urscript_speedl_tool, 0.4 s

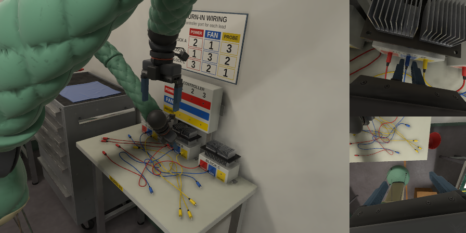R -28 257 716, 0 100 0, 81 0 -59, 110. L 34 622 1093, 41 83 37, 66 1 -75, 20. Base. Camera 1476, 2 39 92, 100 -6 0

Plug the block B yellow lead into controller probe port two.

speedl(in_tool([-0.001, -0.002, -0.001, 0.00, 0.00, 0.00]), a=5) # right
rq_move(0) # right
speedl(in_tool([-0.033, 0.095, -0.146, -0.30, 0.01, 0.45]), a=5) # left
rq_move(210) # left
set_base([0.000, 0.000, 0.000])
